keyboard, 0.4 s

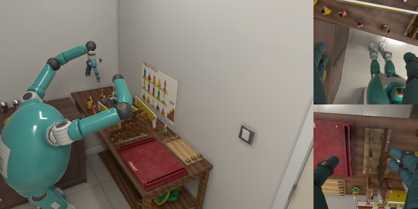R -212 800 1433, 0 100 0, -62 0 79, 85, tips 0 -55 146, 12 48 147, -12 48 147. L -441 672 1725, 0 100 0, 70 0 -72, 126, tips 0 75 145, 12 -74 147, -12 -74 147. Base. Camera 1907, 2 45 89, 100 -5 0

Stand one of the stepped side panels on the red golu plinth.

R> d67 f24 w57 e5 x30 thumb 0 11 0 index 0 -15 0 middle 0 -15 0
